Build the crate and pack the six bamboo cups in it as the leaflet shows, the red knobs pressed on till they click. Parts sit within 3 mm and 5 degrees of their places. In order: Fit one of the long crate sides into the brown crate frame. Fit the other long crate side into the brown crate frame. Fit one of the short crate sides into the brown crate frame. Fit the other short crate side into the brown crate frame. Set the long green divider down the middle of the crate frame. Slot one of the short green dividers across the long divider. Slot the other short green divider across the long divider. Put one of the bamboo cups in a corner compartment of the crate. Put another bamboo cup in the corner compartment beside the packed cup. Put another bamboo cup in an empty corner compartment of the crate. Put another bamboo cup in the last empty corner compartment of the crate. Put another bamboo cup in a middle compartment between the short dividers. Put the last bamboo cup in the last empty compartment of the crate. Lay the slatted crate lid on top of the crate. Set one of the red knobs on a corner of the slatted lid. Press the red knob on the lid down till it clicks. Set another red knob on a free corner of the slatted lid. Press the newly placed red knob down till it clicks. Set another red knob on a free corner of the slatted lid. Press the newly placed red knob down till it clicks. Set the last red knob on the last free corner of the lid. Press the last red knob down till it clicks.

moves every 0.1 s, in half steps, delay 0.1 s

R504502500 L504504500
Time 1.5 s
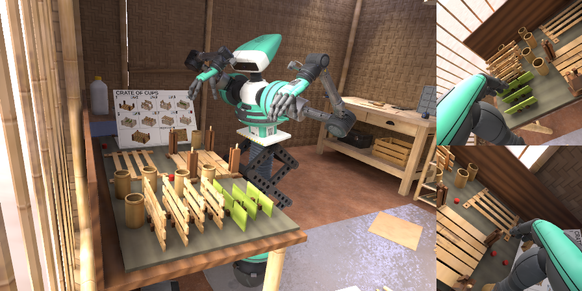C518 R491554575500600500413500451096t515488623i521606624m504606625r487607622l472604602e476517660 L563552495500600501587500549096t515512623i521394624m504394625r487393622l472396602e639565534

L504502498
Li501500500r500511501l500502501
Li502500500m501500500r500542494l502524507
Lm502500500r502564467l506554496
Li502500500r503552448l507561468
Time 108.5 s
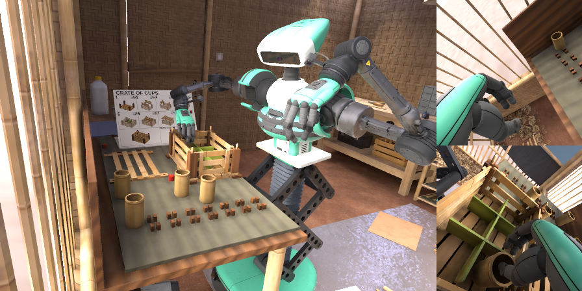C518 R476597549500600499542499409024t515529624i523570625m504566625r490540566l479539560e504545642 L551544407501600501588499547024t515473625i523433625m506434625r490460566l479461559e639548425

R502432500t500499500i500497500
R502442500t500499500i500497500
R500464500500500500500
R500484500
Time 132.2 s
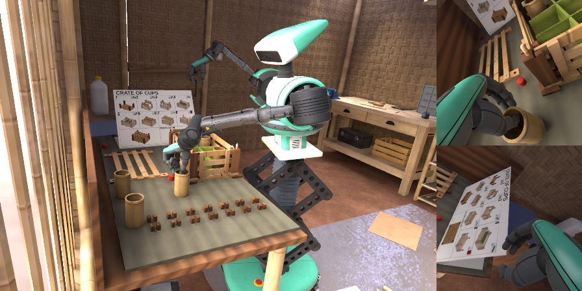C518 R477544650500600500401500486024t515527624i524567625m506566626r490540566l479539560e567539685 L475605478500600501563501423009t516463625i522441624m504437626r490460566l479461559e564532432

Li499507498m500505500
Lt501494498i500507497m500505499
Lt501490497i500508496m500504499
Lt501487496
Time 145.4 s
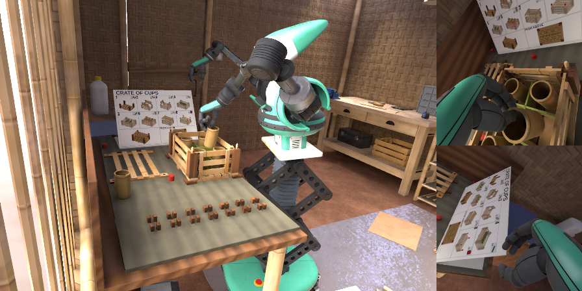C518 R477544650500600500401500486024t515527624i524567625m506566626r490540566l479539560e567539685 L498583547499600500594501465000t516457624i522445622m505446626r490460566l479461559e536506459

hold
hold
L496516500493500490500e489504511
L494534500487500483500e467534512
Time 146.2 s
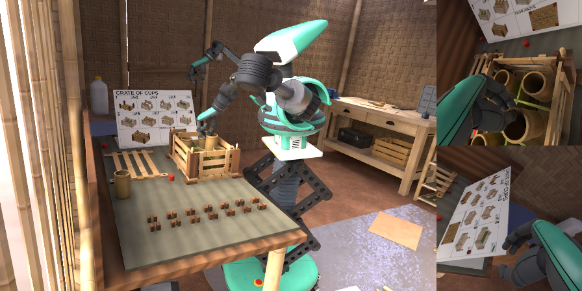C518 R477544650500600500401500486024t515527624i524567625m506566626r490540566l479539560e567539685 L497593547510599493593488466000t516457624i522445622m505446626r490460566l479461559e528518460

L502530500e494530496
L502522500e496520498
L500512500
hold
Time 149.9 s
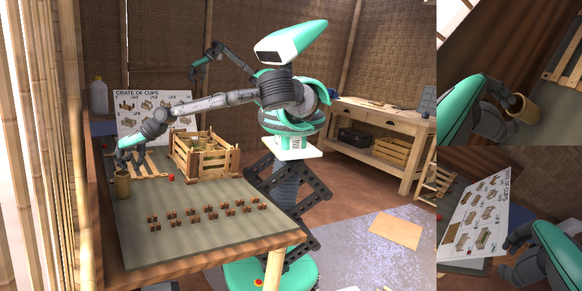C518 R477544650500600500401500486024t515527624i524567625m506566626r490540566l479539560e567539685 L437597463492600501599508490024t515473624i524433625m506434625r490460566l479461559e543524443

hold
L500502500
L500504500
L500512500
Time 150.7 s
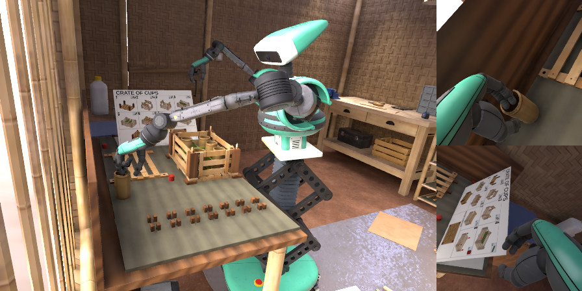C518 R477544650500600500401500486024t515527624i524567625m506566626r490540566l479539560e567539685 L436602463492600501599508490024t515473624i524433625m506434625r490460566l479461559e542526444

L500522500
hold
L500506500
hold
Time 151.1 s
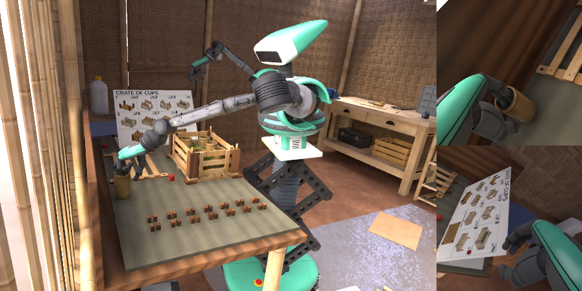C518 R477544650500600500401500486024t515527624i524567625m506566626r490540566l479539560e567539685 L436606463492600501599508491024t515473624i524433625m506434625r490460566l479461559e541527444

hold
Lt501492500i498504500m498504500
Lt501491500i498508498m498504501
Lt501490500i498508498m498504501
Lt501488498i499508497m499504500
Li500508497m500505500
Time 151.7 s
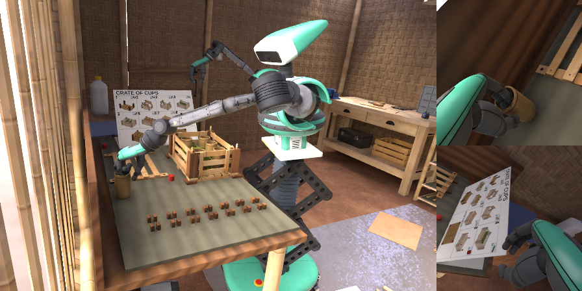C518 R477544650500600500401500486024t515527624i524567625m506566626r490540566l479539560e567539685 L436606463492600501599508491010t516465625i522440624m504438626r490460566l479461559e540527444

Li500507497m500505500
Lt501490497i500508497
Lt501486495i499508497m500505500
Lt501483494m500506499
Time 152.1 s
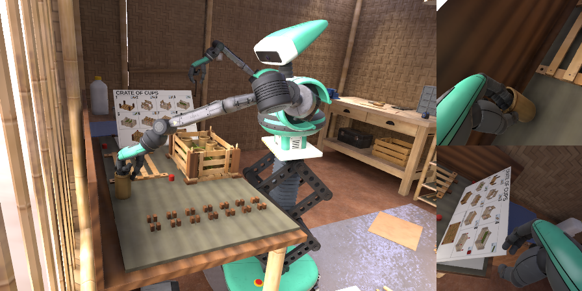C518 R477544650500600500401500486024t515527624i524567625m506566626r490540566l479539560e567539685 L436606463492600501599508491002t516460624i522444622m504441627r490460566l479461559e540527444

Lt500482493
Lt500482492m500505498
Lt500481492m500504498
L502500500
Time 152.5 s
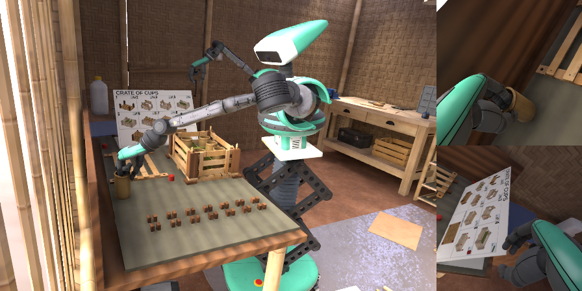C518 R477544650500600500401500486024t515527624i524567625m506566626r490540566l479539560e567539685 L436605463492600501599508491001t516459624i521443623m504442628r490460566l479461559e540527444

L502486502
L507468510
L524448533500504500500
L543436558500506500500
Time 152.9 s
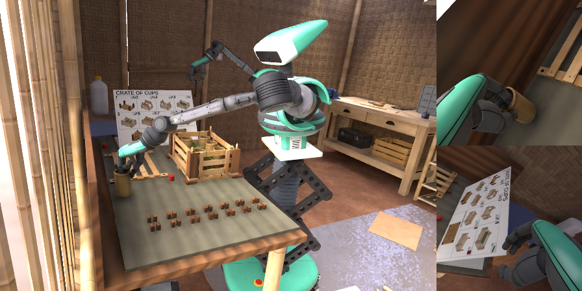C518 R477544650500600500401500486024t515527624i524567625m506566626r490540566l479539560e567539685 L437602464492600501599508491001t516458624i521442623m503441628r490460566l479461559e542526444

L558434579500508500500
L569440594500510500500
L574446600500512500500
L574446600500512498500
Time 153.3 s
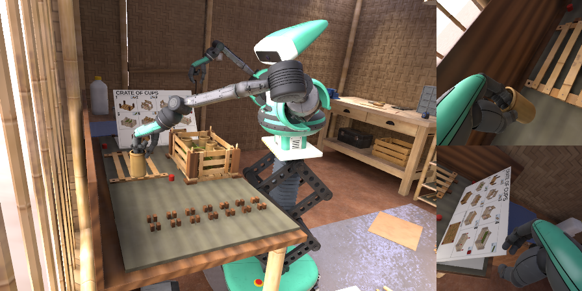C518 R477544650500600500401500486024t515527624i524567625m506566626r490540566l479539560e567539685 L448589479492600501599509485001t516458624i521442623m503441628r490460566l479461559e550517442

L574446600500510498500
L574446600500510498500
L574446600502512498500e518472507
L576450602502512498500e513470511
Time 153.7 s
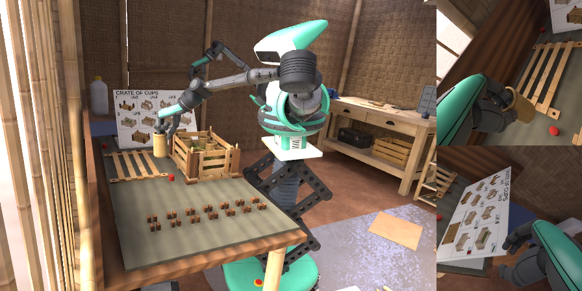C518 R477544650500600500401500486024t515527624i524567625m506566626r490540566l479539560e567539685 L463577500492600502597508478001t516458624i521442623m503441628r490460566l479461559e556510442

L578460604500512500500e505464520
L576472604500510500500
L569504594500510498500
L558534579502510498500
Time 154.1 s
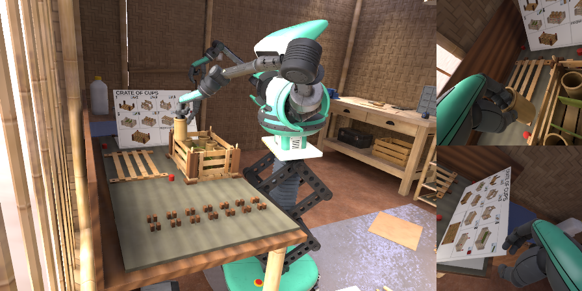C518 R477544650500600500401500486024t515527624i524567625m506566626r490540566l479539560e567539685 L479568521492600502595508470001t516458624i521442623m503441628r490460566l479461559e557503446

L541564554
L524576531502504500500e457520510
L511566513e460540496
L502544504e476532493
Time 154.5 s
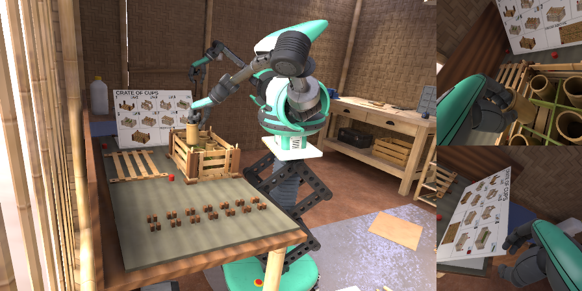C518 R477544650500600500401500486024t515527624i524567625m506566626r490540566l479539560e567539685 L488579533493600503594508466001t516458624i521442623m503441628r490460566l479461559e549502451

L500522500
hold
hold
hold
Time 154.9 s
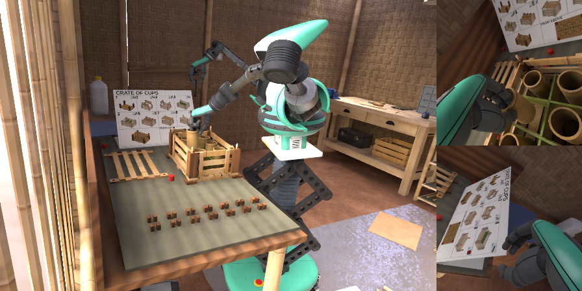C518 R477544650500600500401500486024t515527624i524567625m506566626r490540566l479539560e567539685 L488584534493600503593508465001t516458624i521442623m503441628r490460566l479461559e546506450

L502518500500500504500
L502536502502500508500
L504552502502500508500
L502560500
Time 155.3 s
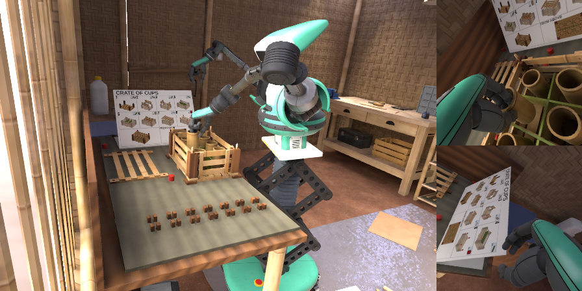C518 R477544650500600500401500486024t515527624i524567625m506566626r490540566l479539560e567539685 L488587534490599504593511465001t516458624i521442623m503441628r490460566l479461559e544508450

L502556500502500502500
L500544500
L502532500
L502522500
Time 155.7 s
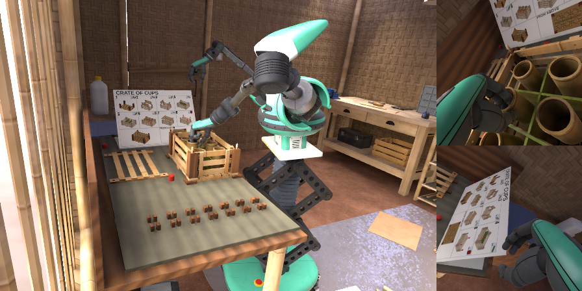C518 R477544650500600500401500486024t515527624i524567625m506566626r490540566l479539560e567539685 L489598534488599505593513465001t516458624i521442623m503441628r490460566l479461559e539515450

L500512500
hold
hold
R493510484t500495500i500505500m500505500 Lt499498499i500505498m500503499
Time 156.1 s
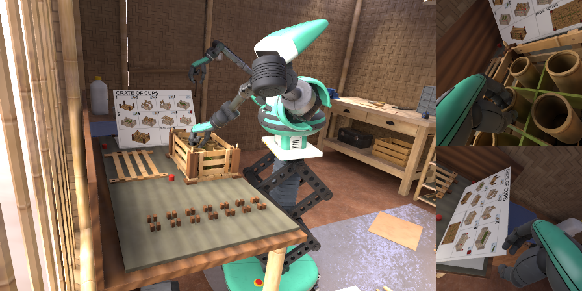C518 R477544650500600500401500486024t515527624i524567625m506566626r490540566l479539560e567539685 L489601534488599505593513465001t516458624i521442623m503441628r490460566l479461559e538516450

R484520465500498500500t500489500i500511500m500511500 Lt500501500i500501500m500501500
R473534439500496500500t500484500i500515500m500516500 Li500499500m500499500
R464544420500494500500t500482500i500517500m500517500 L500502500t500500499i500498500m500498500
R455552404500492500500t500485500i500514500m500514500 Lt500501500i500497500m500497500
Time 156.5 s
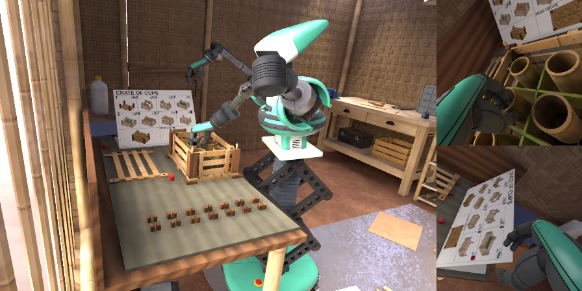C518 R474548644500600500401500485044t515518625i524576626m506576626r490540566l479539560e564539685 L489601534488599505593513465003t516460624i521442623m503441628r490460566l479461559e538516450

R450556395500492500500 Lt500502500i500497500m499497500
R450558391500492502500 L500500500t500511500i501489501m500492499
R450558389500492502500 L500496500t499511500m502494498
R450556391500492502500e404508461 L500482500i502493501m503496498
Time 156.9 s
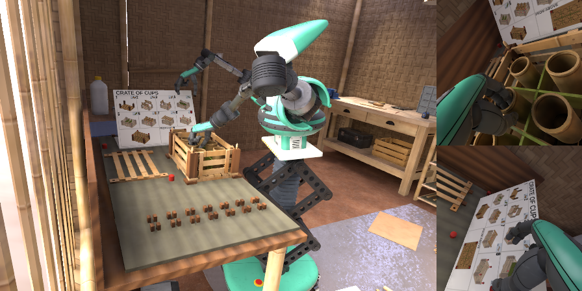C518 R464559622500600500402500479072t515503625i524590626m506590626r490540566l479539560e547540682 L489600534488599505593513465011t516463624i522437624m503437627r490460566l479461559e538516450

R450556391500492502500 L500464498t499505501i501499501m502500499
R450556391500492502500 L502430492500498500500i501502501
R452560390498492500500 L505404480498496500500i500503501m501501500
R452558390498492502500 L509394453498492498500i500503500e594464463
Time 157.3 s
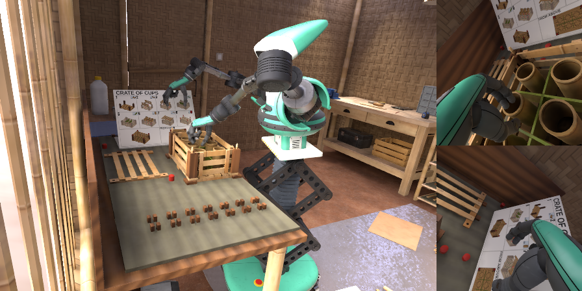C518 R453570599500600501404500473073t515503625i524590626m506590626r490540566l479539560e527543672 L489592533488599505593513466026t515473625i523430625m506433626r490460566l479461559e543511449

R450556391500494502500 L514400425498488496500e611498444
R450556391500494502500 L519418401500486494500
R448558389500492502500e437518415 L520438385500482494500
R448558391500492502500e443514409 L521450377498480494500
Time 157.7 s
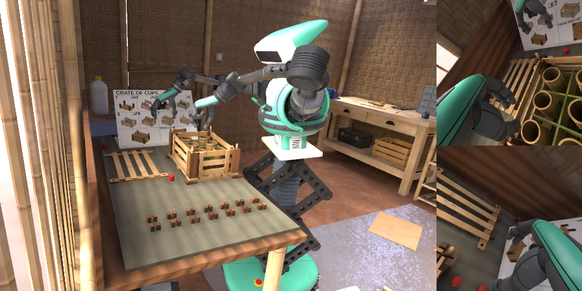C518 R443582576500600500405500468073t515503625i524590626m506590626r490540566l479539560e510548657 L491571519489599503596511473024t515473625i523433625m507434626r490460566l479461559e564510439

R448556393500492502500e451516403 L523458373498480492500
R448558393498492502500e458520398 L523462373498480492500
R448556393498492504500e466518392 L523462373498480492500
R448560395500492502500e476518385 L523462371498480492500
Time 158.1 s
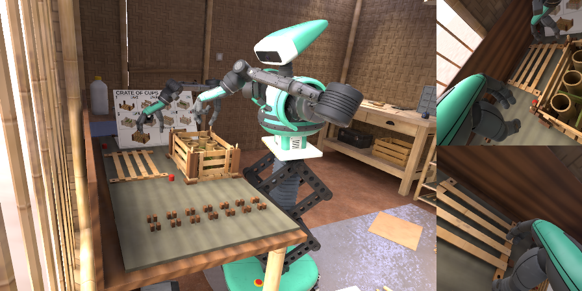C518 R433593553500600500407500462073t515503625i524590626m506590626r490540566l479539560e500552636 L496561494492600502599508487024t515473625i523433625m507434626r490460566l479461559e583532430

R450560401500494502500e486516383 L523460369498480492500
R462568420498496502500e497520400 L523462369498478492500
R473570447498496504500e502522428 L521462373498478492500
R483556475 L520466387498482492500
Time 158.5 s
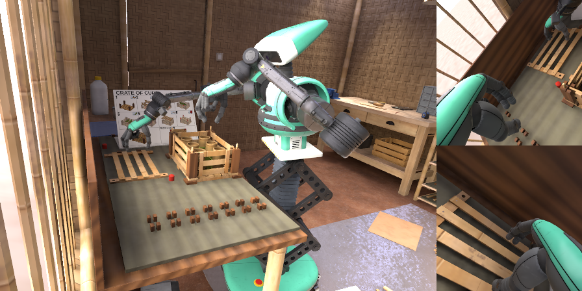C518 R424606532500600500409500458073t515503625i524590626m506590626r490540566l479539560e496556612 L500552467497600501600503500024t515473625i523433625m507434626r490460566l479461559e589549429

R492538494 L517472407498484494500
R494520502 L512482433498488496500
R498508502 L508490458498492496500
L505496478
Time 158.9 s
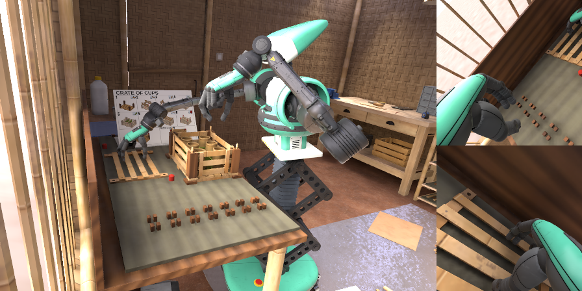C518 R422615528499600499410499457073t515503625i524590626m506590626r490540566l479539560e497560606 L504545448500600501599500511024t515473625i523433625m507434626r490460566l479461559e590552430

hold
hold
hold
R500514500
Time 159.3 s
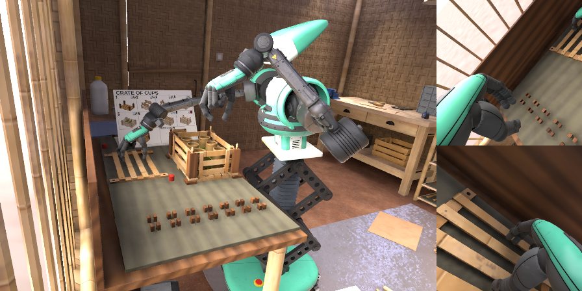C518 R421615529499600499410498457073t515503625i524590626m506590626r490540566l479539560e497560606 L504545445501600500599499512024t515473625i523433625m507434626r490460566l479461559e590552430

R500528500
R500532500
R500526500
R500516500 L500502500
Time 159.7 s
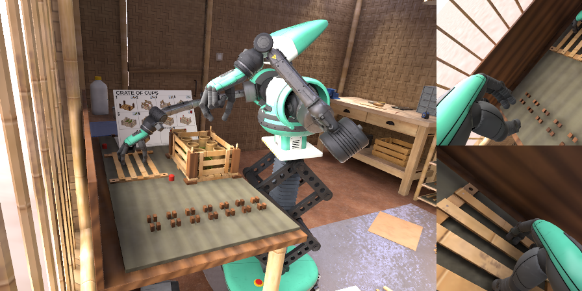C518 R421619529499600499410499457073t515503625i524590626m506590626r490540566l479539560e498562605 L504545445501600500599499513024t515473625i523433625m507434626r490460566l479461559e590552430

hold
hold
Rt502513500i497491500m498501500
Rm497492499
Rt502512500i498491500
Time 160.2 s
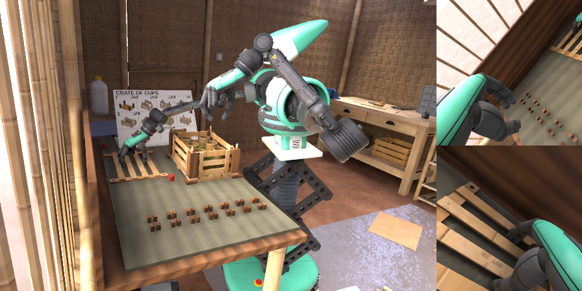C518 R422621528498600499410498457069t515505625i523589626m506590626r490540566l479539560e498562605 L504545445501600500599499513024t515473625i523433625m507434626r490460566l479461559e590552430

Rt502513500i499491500
Rt502514500
Rt502514499
hold
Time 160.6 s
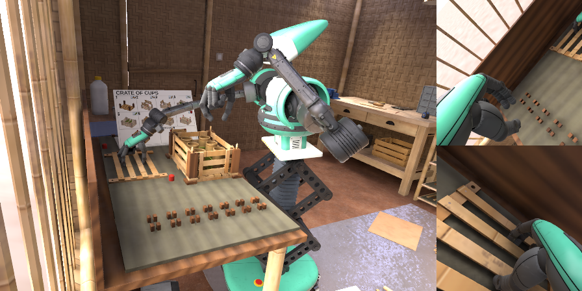C518 R422621529499600499410498457062t516509625i521586626m503586625r490540566l479539560e498562605 L504545445501600500599499513024t515473625i523433625m507434626r490460566l479461559e590552430

hold
Rt501513499
hold
hold
R500484500
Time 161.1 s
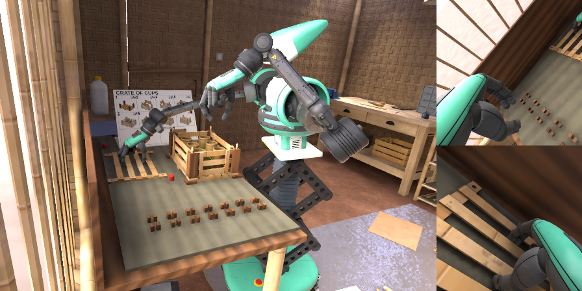C518 R421621529499600499410498457062t517509625i521586626m503586625r490540566l479539560e498562605 L504545445501600500599499513024t515473625i523433625m507434626r490460566l479461559e590552430

R502462500
R508426502
R518398503e488452531
R536380504e490446543
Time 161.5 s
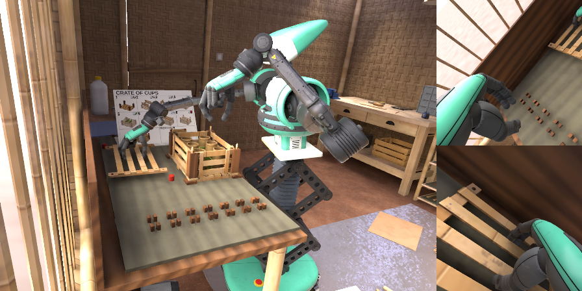C518 R423610529499600499410498457062t517509625i521586626m503586625r490540566l479539560e497560607 L504545445501600500599499513024t515473625i523433625m507434626r490460566l479461559e590552430

R557382509e493446548
R579394514e497454556
R597410517e501462558
R615432518e505472558
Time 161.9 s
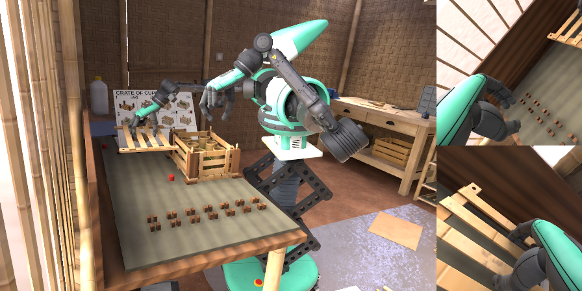C518 R435587531498600499410498457062t517509625i521586626m503586625r490540566l479539560e495550618 L504545445501600500599499513024t515473625i523433625m507434626r490460566l479461559e590552430

R625450519e507478552
R631470521e509486548
R633482523e510490541
R635496523e510494532
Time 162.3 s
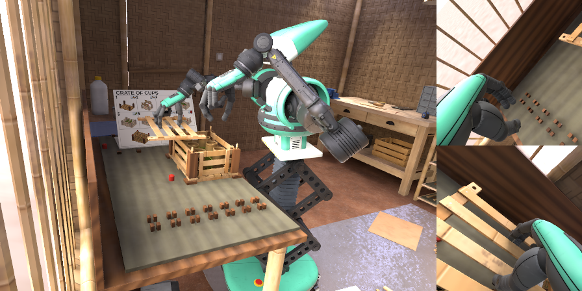C518 R461577535497600499410497457062t517509625i521586626m503586625r490540566l479539560e497546629 L504545445501600500599499513024t515473625i523433625m507434626r490460566l479461559e589552430

R633506521e507496522
R617516518e503500514
R595522515
R559528511
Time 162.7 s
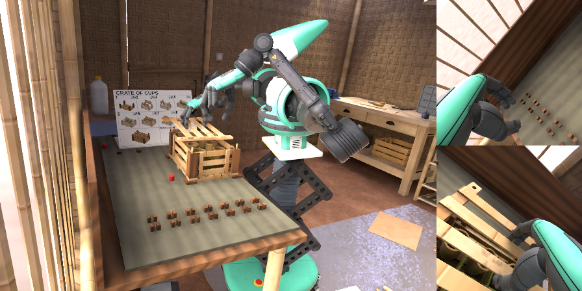C518 R487578539497600499410497457062t517509625i521586626m503586625r490540566l479539560e499546635 L504545445501600500599499513024t515473625i523433625m507434626r490460566l479461559e590552430

R528528504
R510520501
hold
hold
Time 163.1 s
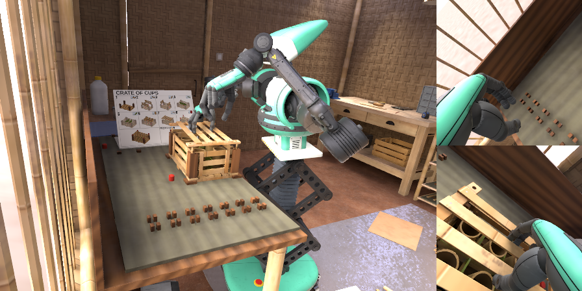C518 R492583541498600499410498457062t517509625i521586626m503586625r490540566l479539560e499548636 L504545445501600500599499513024t515473625i523433625m507434626r490460566l479461559e589552430

hold
R502502500498496498500
R502504502498494498500
R502504502498494498500
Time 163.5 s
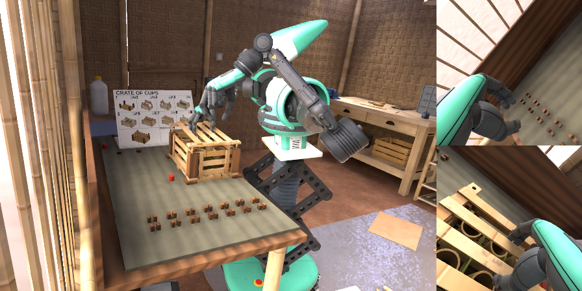C518 R493583540499600498411499455062t517509625i521586626m503586625r490540566l479539560e499548636 L504545445501600500599499513024t515473625i523433625m507434626r490460566l479461559e589552430

hold
hold
hold
R500502500
R500506500
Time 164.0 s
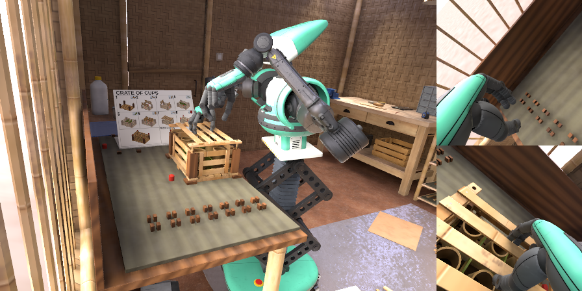C518 R493583541500600498411499454062t517509625i521586626m503586625r490540566l479539560e500549637 L504545445501600500599499513024t515473625i523433625m507434626r490460566l479461559e589552430

R500510500
R500512500
R500512500
R502512500
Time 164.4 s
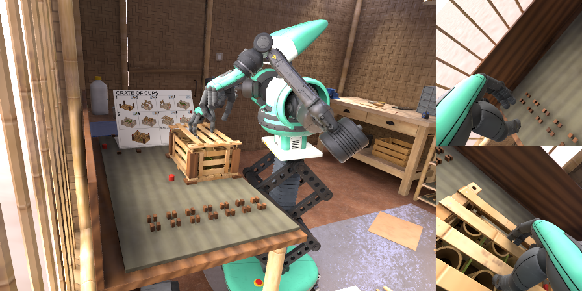C518 R493585540500600498411499454062t517509625i521586626m503586625r490540566l479539560e500550637 L504545445501600500599499513024t515473625i523433625m507434626r490460566l479461559e589552430

R502514500
R500514500
R500512502
R500512502
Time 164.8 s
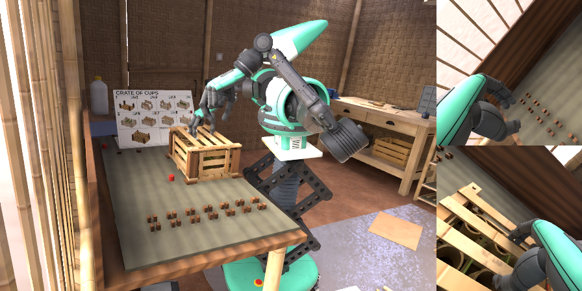C518 R493587540500600498411499454062t517509625i521586626m503586625r490540566l479539560e500551637 L504545445501600500599499513024t515473625i523433625m507434626r490460566l479461559e589552430

R500514500
R500514500
R502510500
hold
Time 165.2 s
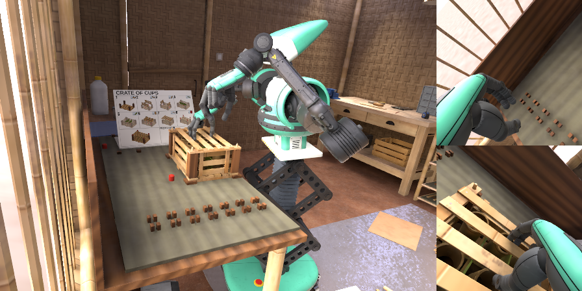C518 R493590541500600498411499454062t517509625i521586626m503586625r490540566l479539560e500552638 L504545445501600500599499513024t515473625i523433625m507434626r490460566l479461559e589552430

hold
R500502500t500510500i500493500m500497500
Rt500503500i500498500m500499500
Rt500499500i500501500m500501500
Rt500499500i500502500
Rt500498500i500502500m500502500
R500498500t500498500i500502500m500503500
R498484502
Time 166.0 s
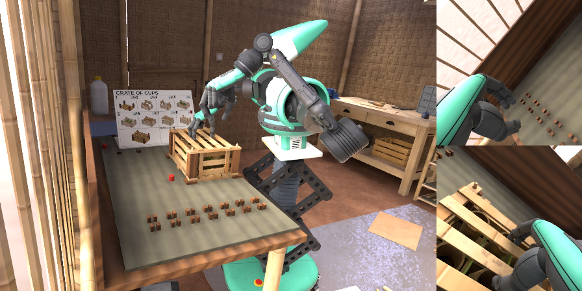C518 R493590541500600498411499454066t517507625i521588626m503587625r490540566l479539560e500552638 L504545445501600500599499513024t515473625i523433625m507434626r490460566l479461559e589552430

R492468508498500500500t500497500i501501500m501502500
R474452529494500498500t499498500i502500500m502501500e514472537
R453444551492502494500t499498500i502500500m503501500e528472565
R430448574488504493500e545480586
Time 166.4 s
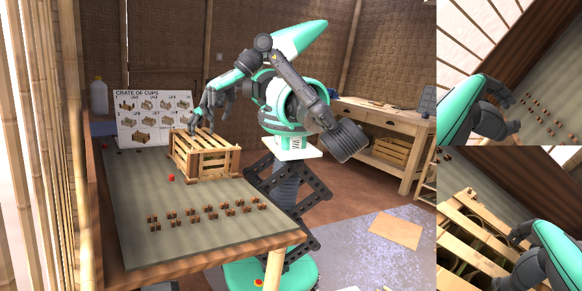C518 R491584543500600496411498454070t517505625i522589626m504590625r490540566l479539560e501550641 L504545445501600500599499513024t515473625i523433625m507434626r490460566l479461559e589552430

R417462591484504493500t499499499i501501499
R409486599484504493500
R409510595484504493500i500501500
R420548582486504493500
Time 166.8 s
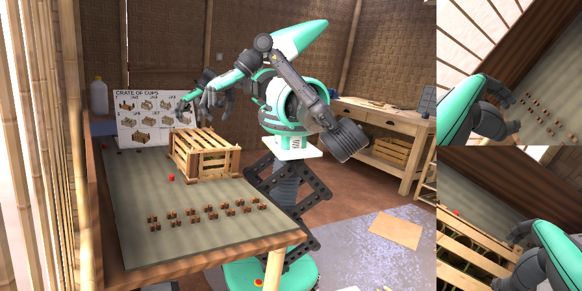C518 R474575560505599486410498456072t516504624i523590625m506590625r490540566l479539560e513548659 L504545445501600500599499513024t515473625i523433625m507434626r490460566l479461559e590552430

R436582570488502495500
R457610548492502496500
R473624527494502498500e523526515
R489616511
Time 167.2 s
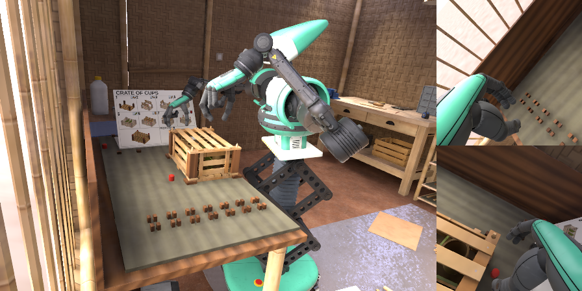C518 R461590574510597477409499458072t515503624i523590626m506590625r490540566l479539560e523553668 L504545445501600500599499513024t515473625i523433625m507434626r490460566l479461559e590552430

R498598504
R502570500
R500544500
R500520500
